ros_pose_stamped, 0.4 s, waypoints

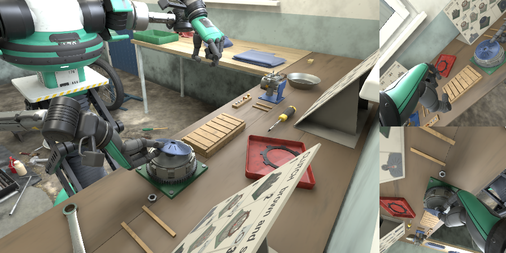R 519 35 103, 24 96 -16, -12 -13 -98, 0, tips 15 42 124, 16 54 125, 7 45 63, -10 43 56, -22 42 51. L 445 302 227, 1 -1 -100, -99 17 -1, 26, tips 16 -18 106, 16 -75 107, 6 -43 74, -10 -41 66, -22 -39 59. Base. Camera 858 -232 436, -56 63 -54, 75 67 0
right_pose: {position: {x: 0.5191, y: 0.0350, z: 0.1032}, orientation: {x: -0.750, y: 0.128, z: -0.053, w: 0.647}}
right_gripper: {position: 0.0000}
right_thumb: {thumb_x: 0.0151, thumb_y: 0.0420, thumb_z: 0.1236}
right_index: {index_x: 0.0164, index_y: 0.0540, index_z: 0.1247}
right_middle: {middle_x: 0.0067, middle_y: 0.0451, middle_z: 0.0626}
right_ring: {ring_x: -0.0097, ring_y: 0.0429, ring_z: 0.0559}
right_little: {little_x: -0.0219, little_y: 0.0421, little_z: 0.0511}
left_pose: {position: {x: 0.4450, y: 0.3020, z: 0.2265}, orientation: {x: -0.644, y: 0.765, z: -0.004, w: 0.000}}
left_gripper: {position: 0.0261}
left_thumb: {thumb_x: 0.0165, thumb_y: -0.0180, thumb_z: 0.1064}
left_index: {index_x: 0.0164, index_y: -0.0749, index_z: 0.1075}
left_middle: {middle_x: 0.0065, middle_y: -0.0433, middle_z: 0.0737}
left_ring: {ring_x: -0.0098, ring_y: -0.0408, ring_z: 0.0662}
left_little: {little_x: -0.0215, little_y: -0.0395, little_z: 0.0591}
base: {forward: 0.0000, left: 0.0000, turn_left: 0.000}

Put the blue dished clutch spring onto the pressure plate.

right_pose: {position: {x: 0.5165, y: 0.0336, z: 0.1029}, orientation: {x: -0.749, y: 0.128, z: -0.050, w: 0.648}}
right_thumb: {thumb_x: 0.0158, thumb_y: 0.0494, thumb_z: 0.1209}
right_index: {index_x: 0.0177, index_y: 0.0461, index_z: 0.1218}
right_middle: {middle_x: 0.0066, middle_y: 0.0452, middle_z: 0.0632}
right_ring: {ring_x: -0.0098, ring_y: 0.0431, ring_z: 0.0558}
right_little: {little_x: -0.0214, little_y: 0.0413, little_z: 0.0511}
left_pose: {position: {x: 0.4450, y: 0.3024, z: 0.2261}, orientation: {x: -0.643, y: 0.766, z: -0.003, w: 0.001}}
left_index: {index_x: 0.0162, index_y: -0.0743, index_z: 0.1073}
left_middle: {middle_x: 0.0065, middle_y: -0.0439, middle_z: 0.0730}
left_ring: {ring_x: -0.0098, ring_y: -0.0408, ring_z: 0.0663}
left_little: {little_x: -0.0213, little_y: -0.0395, little_z: 0.0585}
base: {forward: 0.0000, left: 0.0002, turn_left: 0.000}
